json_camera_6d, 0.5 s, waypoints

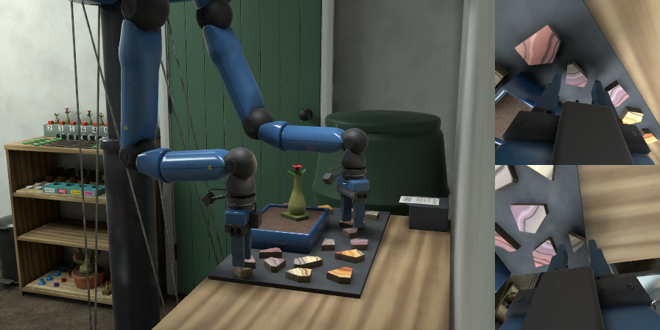R -14 216 1353, 1 98 20, -30 20 -93, 38. L 294 155 1625, 1 98 20, 35 19 -92, 54. Base. Camera 546, -1 -98 -20
{"right": {"position": [-0.014, 0.216, 1.353], "rotation": [0.954, 0.050, -0.295, -0.299, 0.198, -0.933], "gripper": 0.038}, "left": {"position": [0.294, 0.155, 1.625], "rotation": [0.939, -0.081, 0.336, 0.345, 0.185, -0.920], "gripper": 0.054}, "base": [0.000, 0.000, 0.000]}

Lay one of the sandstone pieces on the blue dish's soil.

{"right": {"position": [-0.014, 0.215, 1.353], "rotation": [0.954, 0.048, -0.295, -0.299, 0.198, -0.933], "gripper": 0.038}, "left": {"position": [0.295, 0.177, 1.631], "rotation": [0.935, -0.082, 0.344, 0.353, 0.185, -0.917], "gripper": 0.054}, "base": [0.000, 0.000, 0.000]}
